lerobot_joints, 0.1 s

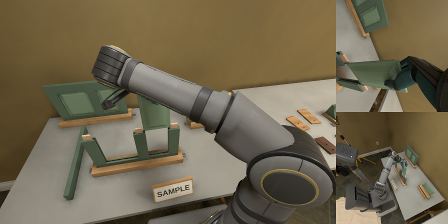R joints 70 15 121 91 121 -89 -142, 418 111 361, 2 -49 -87, 100 1 2, 9, tips 12 28 105, 17 50 105, 4 50 106. Torso joints 463. Base. Camera 27 138 663, 73 -13 -67, -18 -98 0
{"j1.pos": 69.6, "j2.pos": 15.0, "j3.pos": 121.0, "j4.pos": 91.1, "j5.pos": 120.8, "j6.pos": -89.1, "j7.pos": -142.3, "grip.pos": 12, "thumb_x.pos": 12.0, "thumb_y.pos": 28.2, "thumb_z.pos": 104.5, "index_x.pos": 17.3, "index_y.pos": 50.0, "index_z.pos": 105.2, "middle_x.pos": 3.8, "middle_y.pos": 50.1, "middle_z.pos": 105.7, "t1.pos": 462.5, "forward.pos": 0.0, "left.pos": 0.0, "turn_left.pos": 0.0}

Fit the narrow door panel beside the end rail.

{"j1.pos": 69.6, "j2.pos": 15.1, "j3.pos": 120.9, "j4.pos": 91.7, "j5.pos": 120.7, "j6.pos": -88.7, "j7.pos": -141.9, "grip.pos": 0, "thumb_x.pos": 12.6, "thumb_y.pos": 41.1, "thumb_z.pos": 100.5, "index_x.pos": 17.3, "index_y.pos": 43.0, "index_z.pos": 102.6, "middle_x.pos": 4.0, "middle_y.pos": 44.3, "middle_z.pos": 103.1, "t1.pos": 462.6, "forward.pos": 0.0, "left.pos": 0.0, "turn_left.pos": 0.0}
